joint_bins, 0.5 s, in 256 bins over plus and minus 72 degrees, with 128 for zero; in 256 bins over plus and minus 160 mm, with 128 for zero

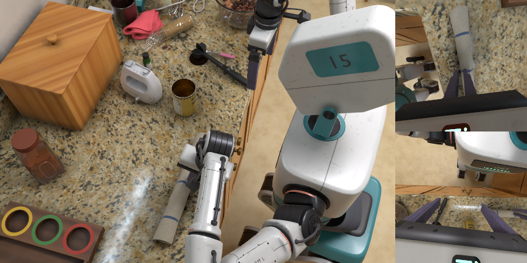R joints 155 32 -102 100 -32 104 -110, 280 -120 1116, 0 0 -100, 0 100 0, 128. L joints 140 57 -104 133 113 -90 -11, 338 212 958, 27 3 -96, 96 8 27, 14. Torso joints 216. Base. Camera 107 597 1946, 25 -47 -85, -91 -42 -4

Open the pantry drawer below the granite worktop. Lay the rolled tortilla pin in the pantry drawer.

128 128 128 128 128 128 128 255 132 125 130 117 133 123 121 28 128 128 128 128
